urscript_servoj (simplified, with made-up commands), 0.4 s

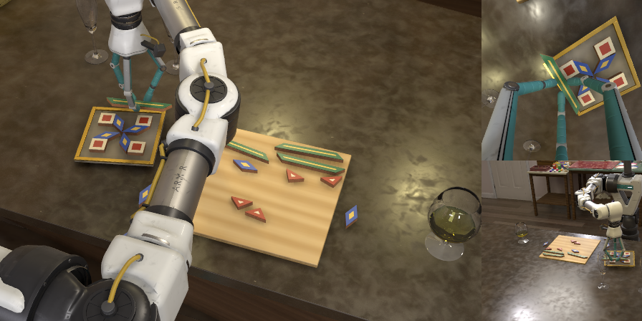R joints 104 -4 -83 42 -93 97 90, 679 136 876, 0 0 -100, -73 69 0, 21, tips 0 -16 199, 15 9 199, -14 7 199. Torso joints 212. Base. Camera -238 -502 1820, 64 28 -72, 40 -92 0
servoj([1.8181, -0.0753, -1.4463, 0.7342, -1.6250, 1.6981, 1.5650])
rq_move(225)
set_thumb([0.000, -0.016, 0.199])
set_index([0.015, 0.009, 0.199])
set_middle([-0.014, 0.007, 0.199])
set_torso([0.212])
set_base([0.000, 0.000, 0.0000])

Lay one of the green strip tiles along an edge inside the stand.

servoj([1.8079, -0.1414, -1.4496, 0.6682, -1.6281, 1.6775, 1.5285])
rq_move(247)
set_thumb([0.000, -0.013, 0.198])
set_index([0.010, 0.005, 0.197])
set_middle([-0.010, 0.006, 0.197])
set_base([0.000, 0.000, 0.0002])
